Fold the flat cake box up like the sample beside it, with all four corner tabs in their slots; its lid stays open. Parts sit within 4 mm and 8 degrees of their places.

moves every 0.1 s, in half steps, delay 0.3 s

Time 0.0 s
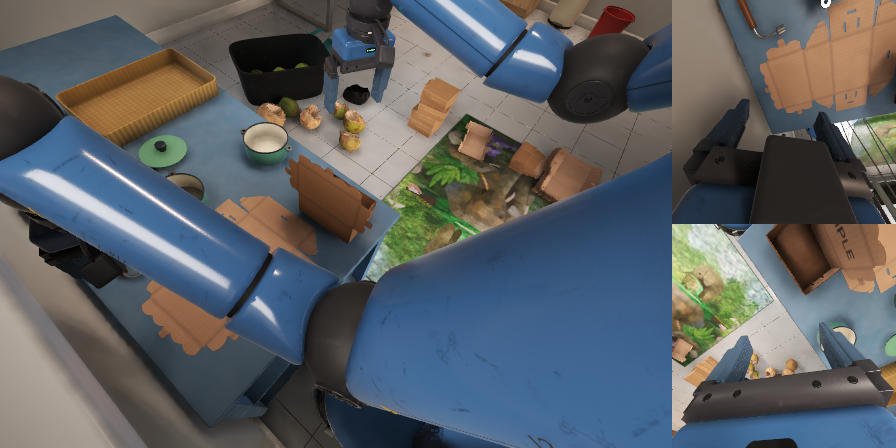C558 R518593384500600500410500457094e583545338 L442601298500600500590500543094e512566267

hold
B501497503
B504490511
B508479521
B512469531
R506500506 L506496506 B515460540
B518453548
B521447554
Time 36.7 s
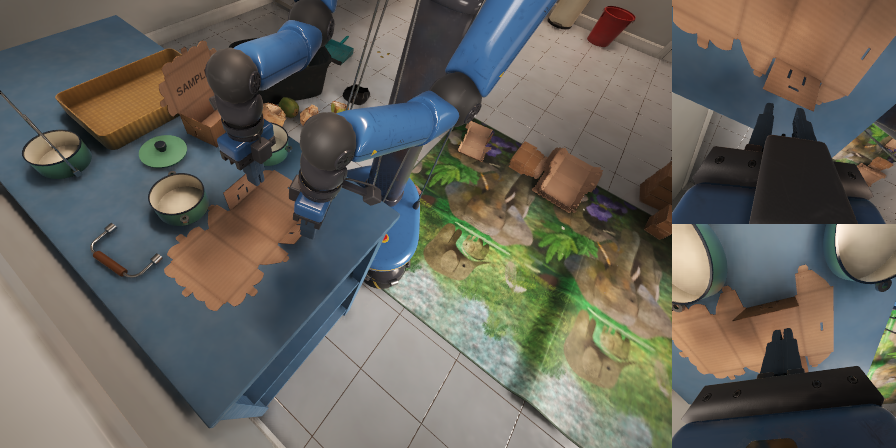C558 R469628362501600500559500581000e498583436 L501628332494600502520499598030e568585380

R506532538509500511500 L502500496500430497500
R508540537509500511500 L502502496499430496500
R511554537509500508500 L500504497502432496500
R511568527507500502500 L498504497502440496500
R509574511504498499500 L498506494502448496500
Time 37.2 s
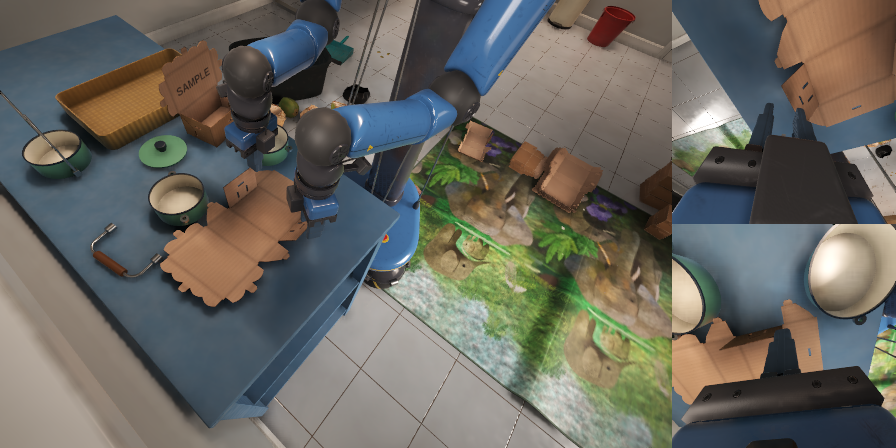C558 R468631373489599506560502580000e502586443 L501628332497600499454499589030e567584380

R502548499 L498506491500462497500
R504518499 L502502496500476500500
R507506502500500500500 L505498504500486500500
R505502504
L504500502500498500500
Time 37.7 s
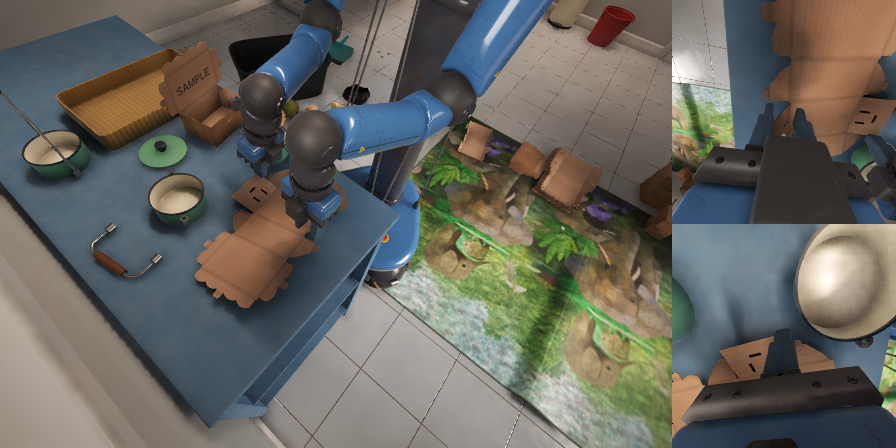C558 R468643377487599510559500580000e504588447 L500629330500600499422500563030e566584379

R502502499
hold
L502502499
hold
hold
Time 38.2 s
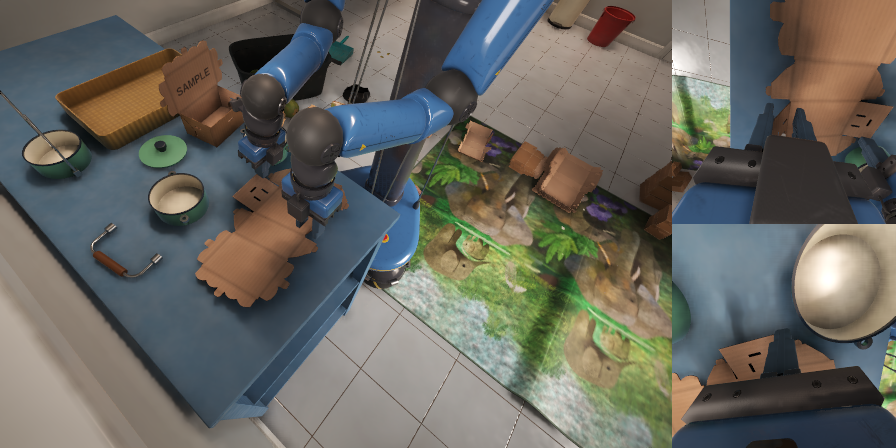C558 R469643377487599510559500580000e504587447 L500628331500600500419500559030e566584379

hold
hold
L503502500
hold
hold
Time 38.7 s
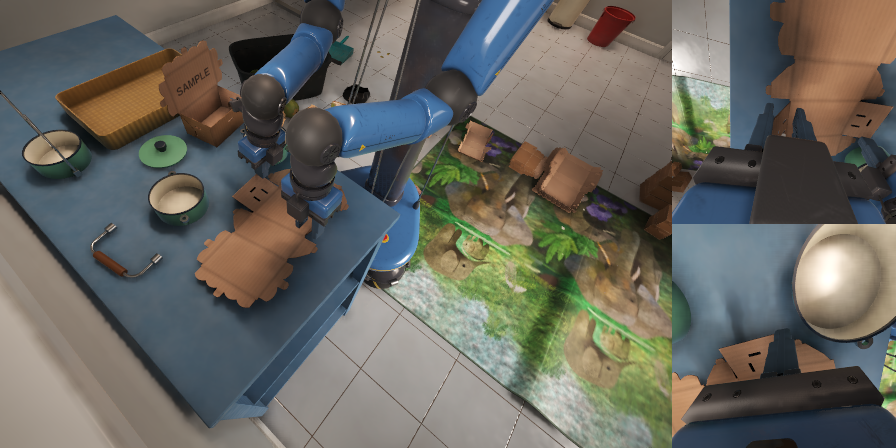C558 R469643377487599510559500580000e504587447 L500628331500600500419500559030e566583379

R503496500 L503500500500500500520
R503490500
R503484500 L503498500
R503480500 L503496500
R503476500 L504490499
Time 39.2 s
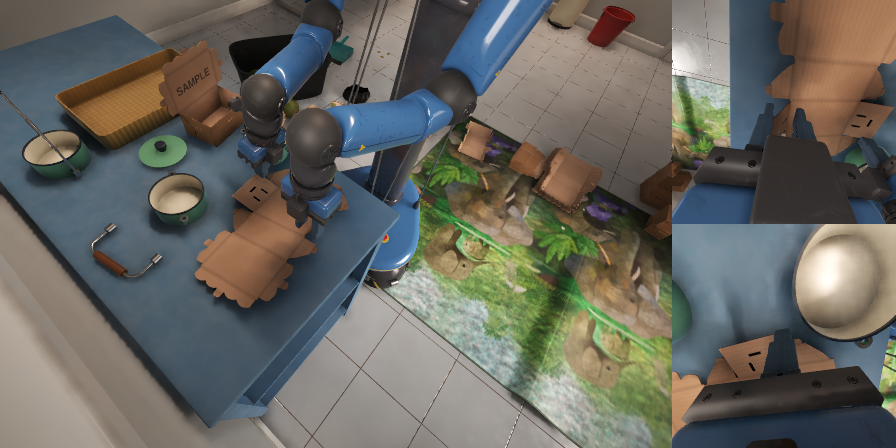C558 R469642377487599510559500580000e504587447 L500628331500600500419501559030e565583379

R503474498501500502530 L510488497498504501480
R511472484500500500500 L522492496500520503500
R519474473499498498500 L535500496501538502500
R524484456495496494500 L544502494501554502500
R525498448493494488500 L550502492500564503500
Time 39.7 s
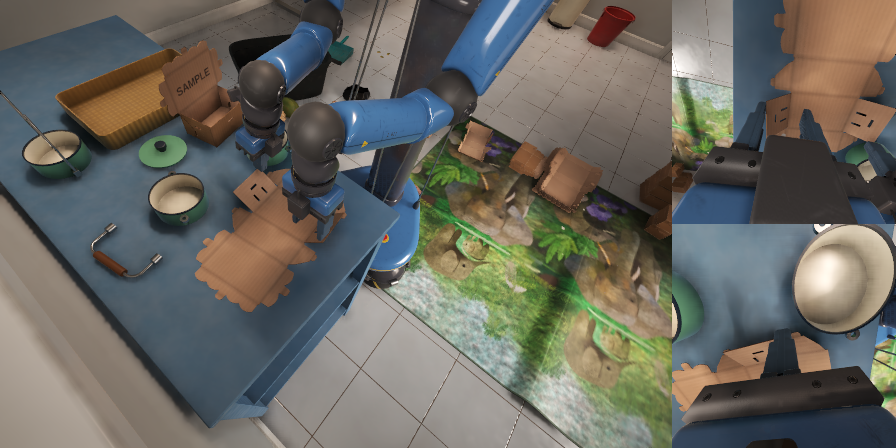C558 R469636377486599510559500580000e504587447 L501625331500600499421500562050e566584379

R525506443492490486500 L552504493500566503500
R525510443489490486500 L550504497500566503500
R523516455490492487500 L543508500500568503500
R520520467494494492500 L536516500498568501500
R515520481 L525524506498568501500
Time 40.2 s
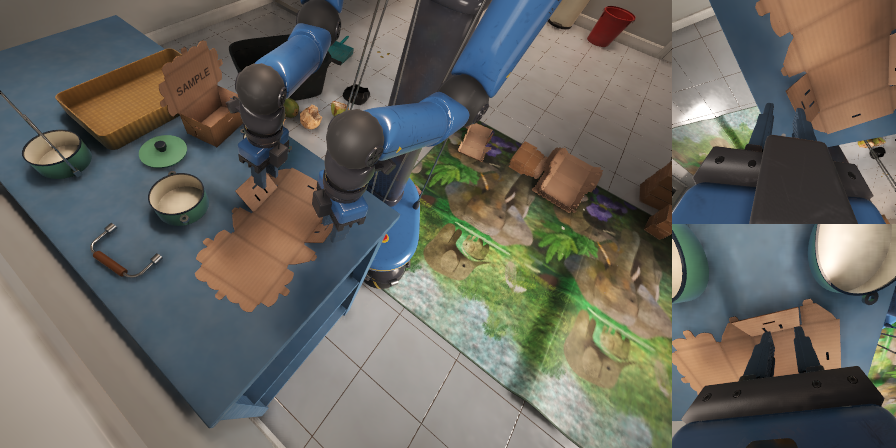C558 R476634362496600503554500584030e502584437 L514626329497600500471499596030e575587382

R511516491 L517530509500566503500
R509512498 L510532510500558503500
R504506499 L506528511500548503500
L503522508498536501500
L505516506498524501500
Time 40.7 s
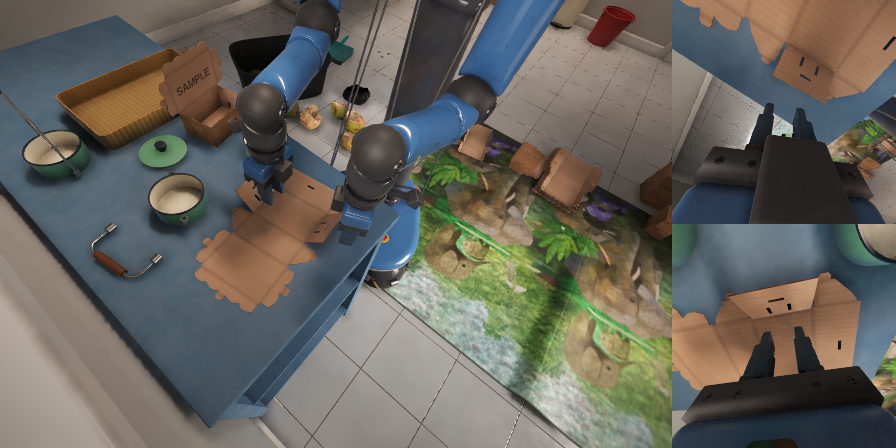C558 R479638357500600500552500586030e502583434 L520632331495600502532499595030e580588386

L504508505500514500500
L503504500500506500500
hold
L503502500
hold
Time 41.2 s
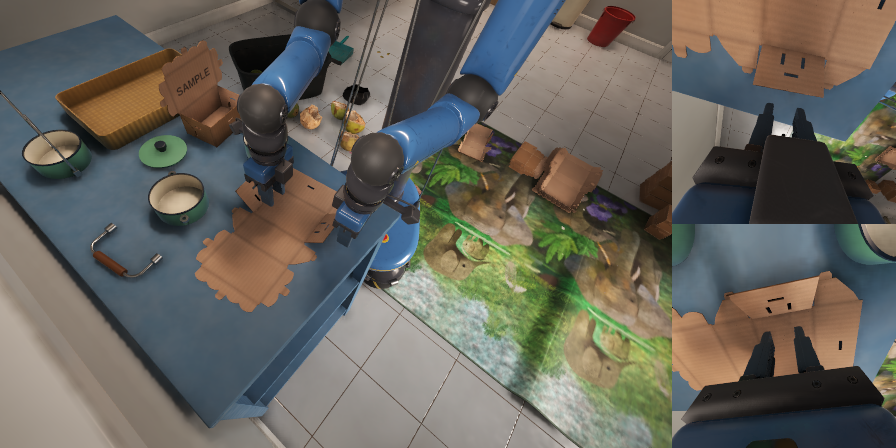C558 R479639357500600500552500586030e502583434 L520635332496600503551500586030e581589387

hold
hold
hold
L503502498
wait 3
R501516502 L495506504504500505500
R500530503 L489510509506500511500
R497536502 L489510511506500511500
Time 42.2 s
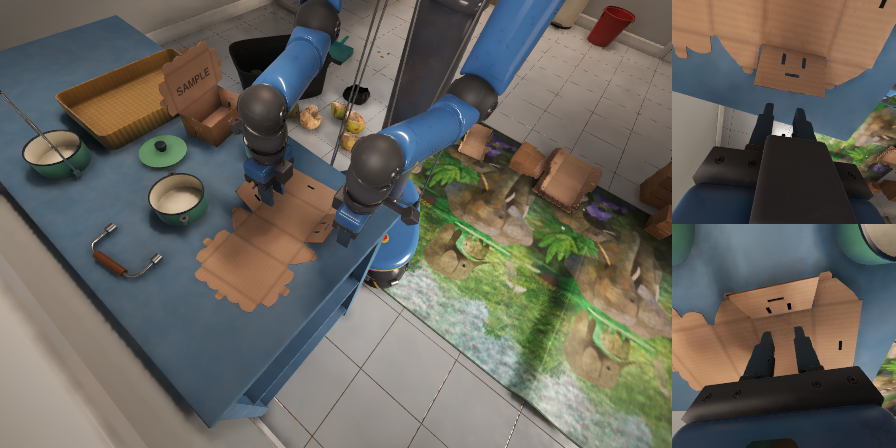C558 R479639357500600500552500586030e502583434 L520635332495600503551500586030e581589387

R498532501499500498500 L490510510507500510500
R500522500 L493508508505500506500
R501512502 L495504504502500506500
R501508502 L494498505502500506500
L489494506505500506500
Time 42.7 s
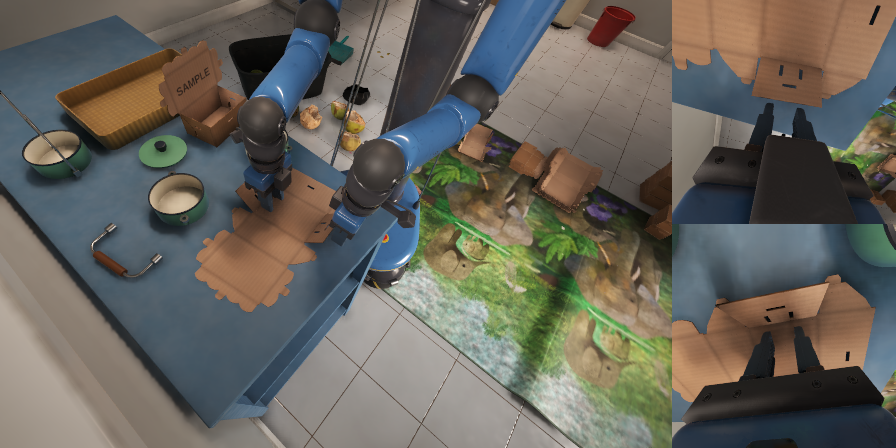C558 R478646357501600500552500586030e501583434 L517637334488599508551499586030e581589387

L488494507506500508500
L486494508505500509500
L483494511506500511500
L477496515506500511500
L472500516506500508500
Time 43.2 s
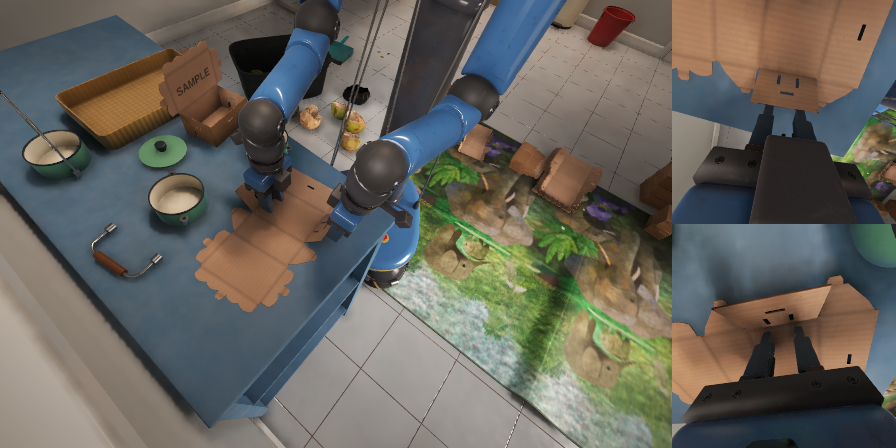C558 R478646357501600500552500586030e501583434 L514636336482598511551500586030e581589387

L472504516504500505500
L471508518502500506500
L471512518503500508500
L473518518505500506500
L475522517504500505500
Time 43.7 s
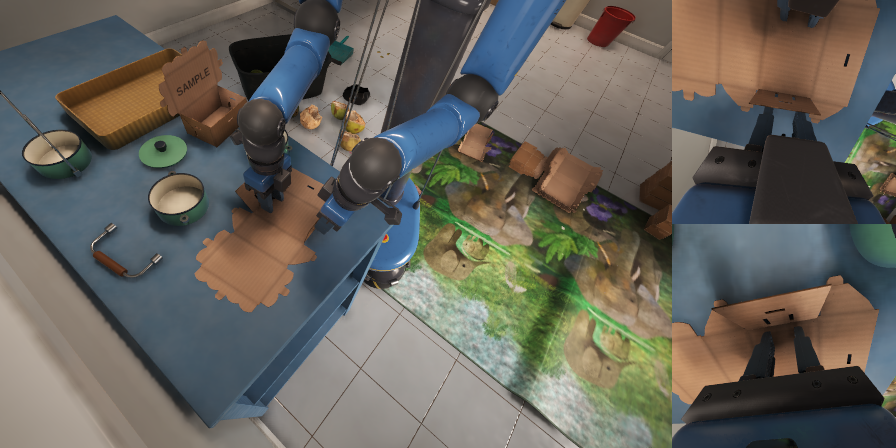C558 R478646357501600500552500586030e501583434 L507635340474595515551500586030e580589387

L477524513
L480526510501500502500
L486524508
L490520507
L494516505
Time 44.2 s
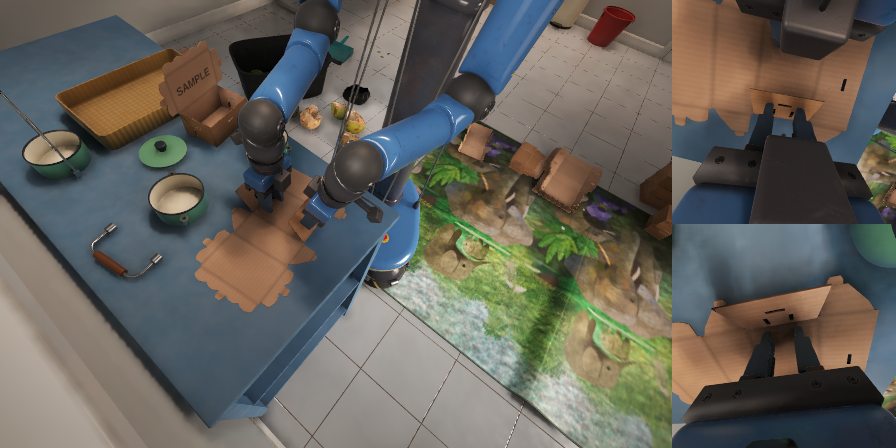C558 R478646357501600500552500586030e501583434 L500640345471594518551500586030e579588387

L495510504
L498506501
L502502499
L505490496498500497500
L511472494495500494500
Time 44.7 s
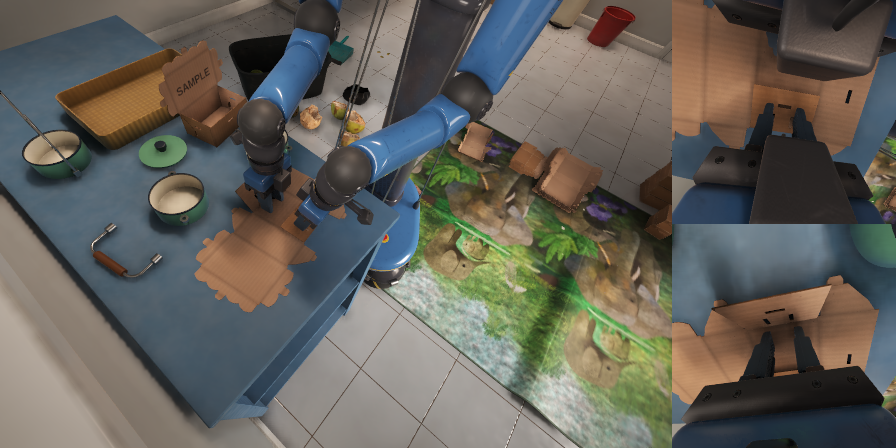C558 R478646357501600500552500586030e501583434 L497644346470594518551500586030e578588387

L515458491492500486500
L521452489489500479500
L526450485486500475500
R501506502 L531452481486496475500
R500488503 L519470485491476482500
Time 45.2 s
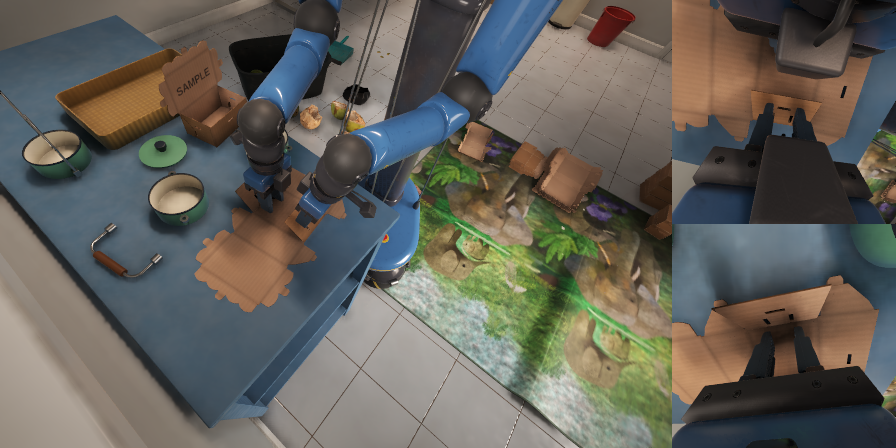C558 R478646357501600500552500586030e501583434 L499637345478597513551500586030e576588387

R498466504 L507492492498454491500
R497448502 L502500496502440496500
R494444505 L503498498502434496500
R484450512 L502498499502432496500
R470460520 L500500497502430496500
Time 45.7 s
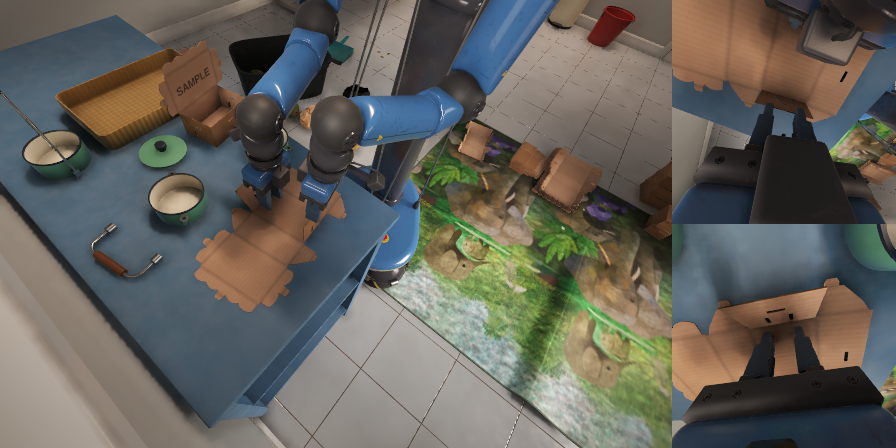C558 R477641358501600500552500586030e501583435 L503629342492600503529499596030e574587386

R460478526499500498500 L500502497502430496500
R452494529 L500502497499430496500
R450500531500500497500 L500502497499430496500
R453502531499500496500 L503502498502430496500
R464512525 L503502498502438496500
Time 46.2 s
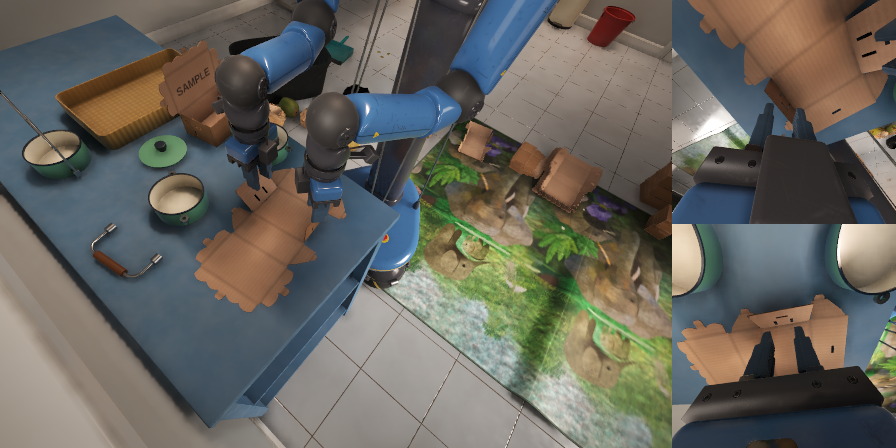C558 R470630362501600499552500586030e499583437 L503628341495600501471498596030e572587385

R475522517499500498500 L503502498500450497500
R486524508 L503502498500464500500
R495520504 L503502500500474500500
R503512500 L503500500502486499500
R503506500499500498500 L503500500500494500500
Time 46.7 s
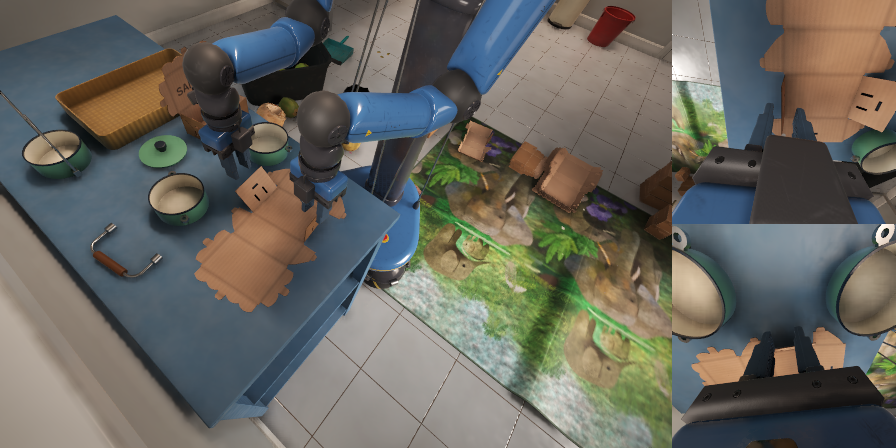C558 R458633369505600498552500586030e495584440 L503628340499600499420500560030e571586385

hold
hold
hold
L500524500500498500500
L498548501
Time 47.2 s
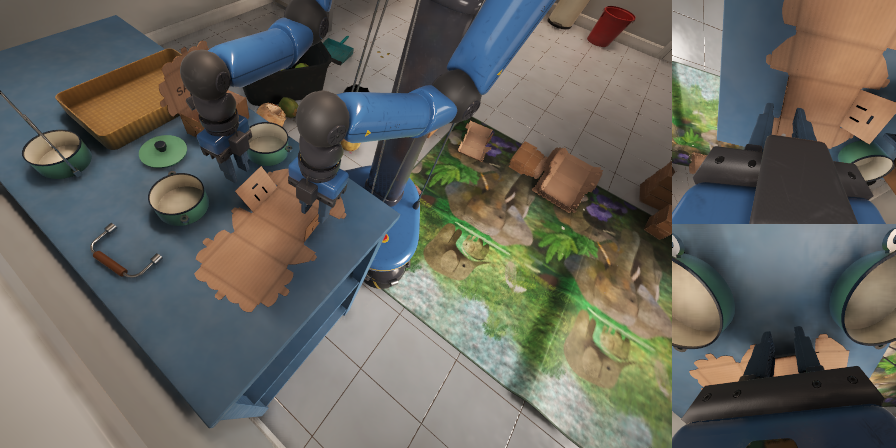C558 R457636369506600497551500586030e495584441 L503628340500600499414500551030e570586384

L500556503500498500500
L501552502
L503542500
L504528499
L503514500
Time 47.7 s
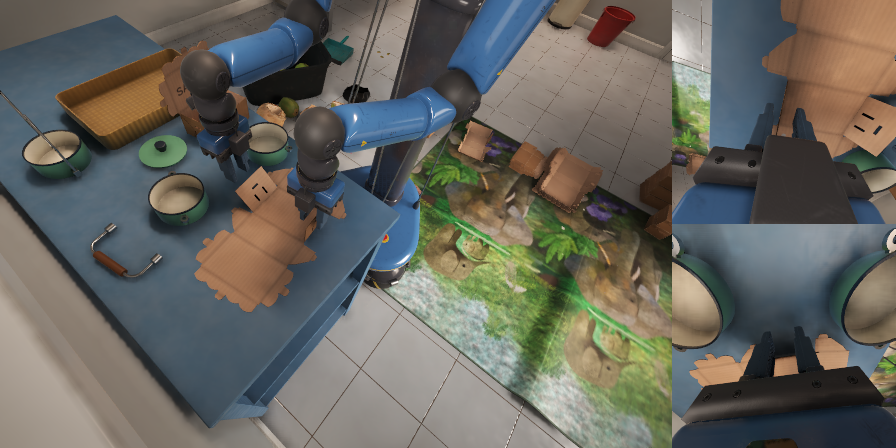C558 R457636369506600497551500586030e495584441 L502638341500600499413500550030e571586385

L503506500
hold
L503500500501500502470
hold
L504500499500500500500
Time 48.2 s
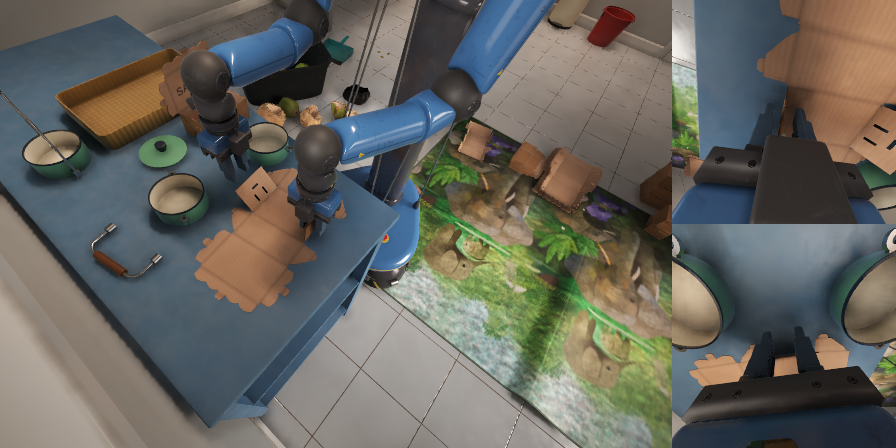C558 R457636369506600497551500586030e495584441 L502643341500600499413500550030e571586385

hold
L503502500
hold
hold
hold
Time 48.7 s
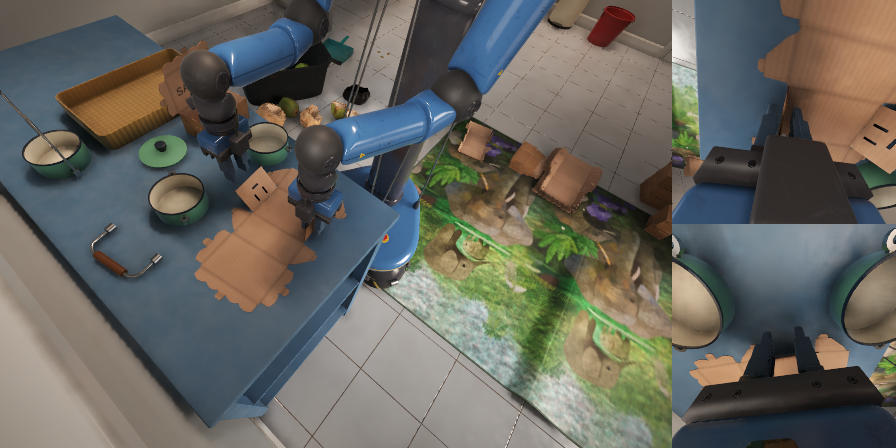C558 R457636369506600497551500586030e495584441 L502643340500600499413500550007e571586385

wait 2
R505500496 L504502495500502500500
R507502490500502500500 L503502485500504500500
R513502480499506498500 L505502471500508500500
R518502474499510498500 L507502460500510500500
R519504475499510498500 L508502461500510500500
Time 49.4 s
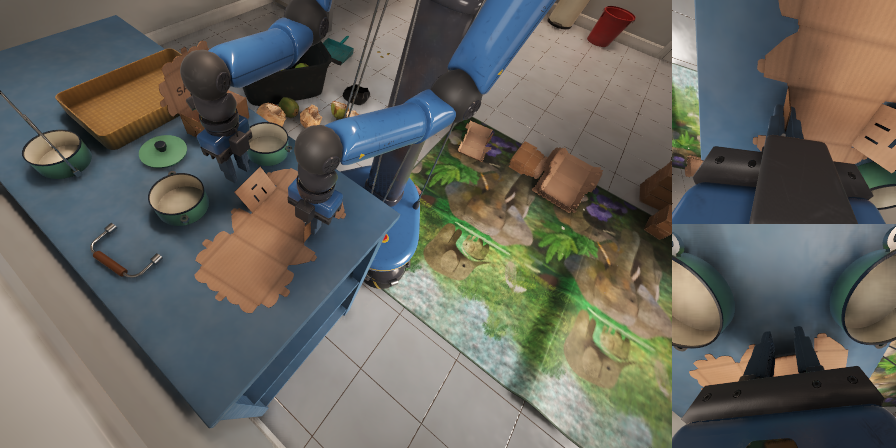C558 R458635369506600497552500586030e495584440 L502643340500600499414500551005e571586385

R517504479498508497500 L507502470500508500500
R515504483495504494500 L505502481
R516508485493502490500 L505502491500502500500
R516506488493500490500 L503502498
R514502492495500494500
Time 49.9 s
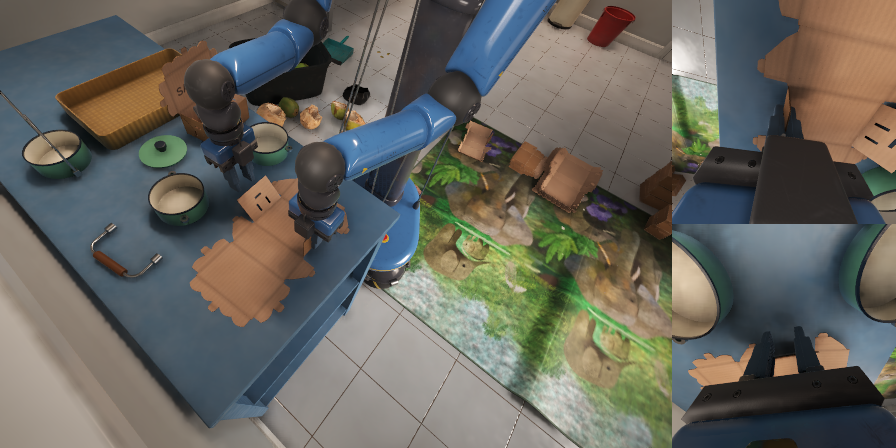C558 R462636363508600495558499581030e495583437 L503643331500600500418500558005e569585381

R517496489494500492500 L503502500
R523490485491500489500
R527490482490500487500
R529492482491500489500
R531498481494500492500
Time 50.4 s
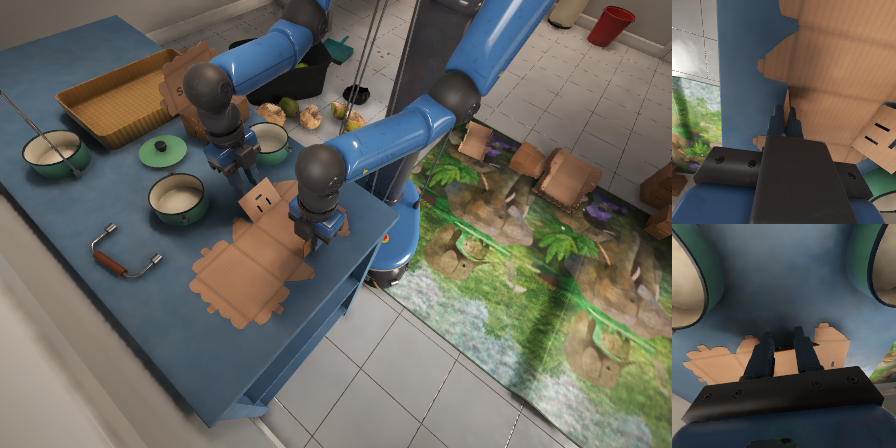C558 R465636359516598489558500581030e495583437 L503643330500600499419500558005e568585380

R533504480496500495500
R531508478496500495500
R530510480495500494500
R528516481495500494500
R529520482496500495500
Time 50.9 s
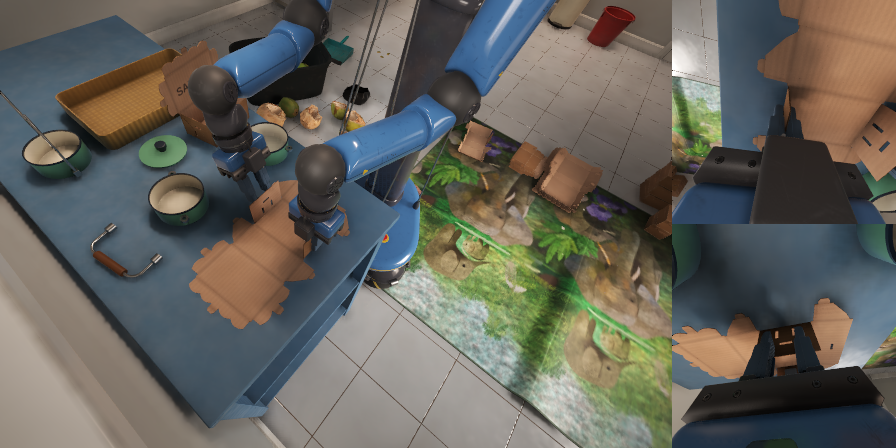C558 R473635354524595483558500581030e495583436 L503643330500600499419500558005e568585380

R526524485
R522526486
R519524488
R515520491
R511514494
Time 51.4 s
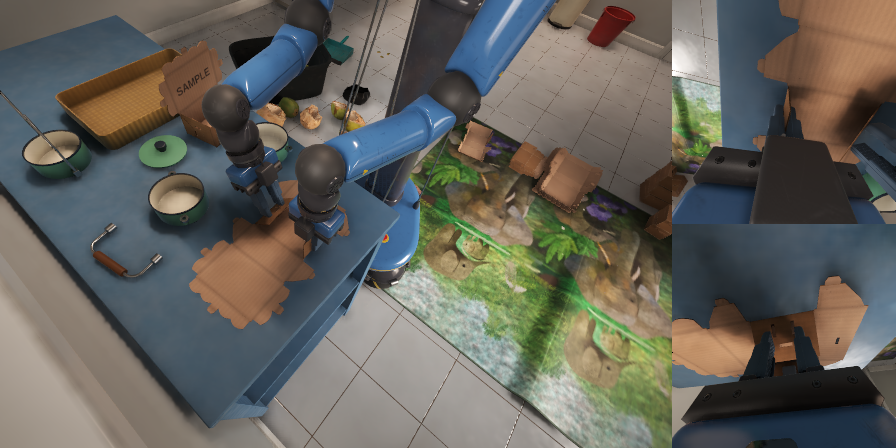C558 R480641349528594480558500581030e496582435 L503643330500600499419500558005e568585380

R508508497
hold
R504502499
R500488503502500503500
R495472506505500506500
